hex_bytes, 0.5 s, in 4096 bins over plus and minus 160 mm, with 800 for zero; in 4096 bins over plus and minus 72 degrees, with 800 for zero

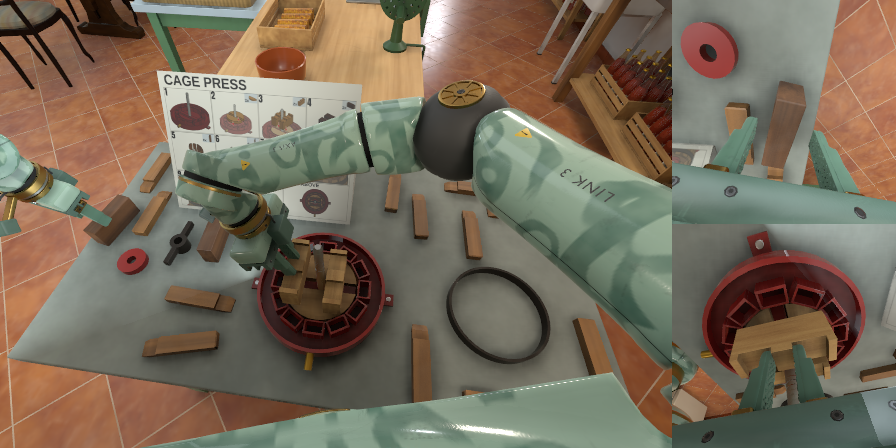R -80 476 255, 35 94 -5, 14 0 99, 21. L -518 517 386, 6 98 20, -95 0 31, 57. Base. Camera 592, 0 82 58, 100 0 0

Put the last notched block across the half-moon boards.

79580486B7FD8007F9FFF82780292A80580E7FF7C7800800800
